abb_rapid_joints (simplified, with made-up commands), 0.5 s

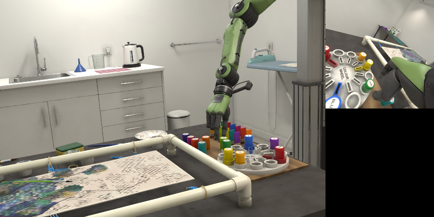R joints -30 49 59 -6 78, 219 -626 90, 7 -5 -100, 72 -68 8, 25, tips 15 19 124, 15 75 125, 7 43 74, -10 40 66. Torso joints 933. Base. Camera 1370 -1036 450, -96 18 -21, 20 98 -7
MoveAbsJ [-30.4,48.8,58.6,-5.5,77.7], v10, fine, tool0;
g_MoveTo 25.2;
Set_thumb [14.9,18.7,124.2];
Set_index [15.2,74.6,125.2];
Set_middle [6.7,43.1,74.2];
Set_ring [-10.2,40.3,65.6];
Set_torso [933.2];
Set_base [0.0,0.0,0.0];

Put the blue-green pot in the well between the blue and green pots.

MoveAbsJ [-24.5,47.4,43.9,-4.0,76.0], v150, fine, tool0;
g_MoveTo 25.9;
Set_thumb [14.9,18.6,124.2];
Set_index [15.3,74.4,125.1];
Set_middle [6.7,43.1,74.3];
Set_ring [-10.4,40.6,65.4];
Set_base [-0.2,0.0,0.0];
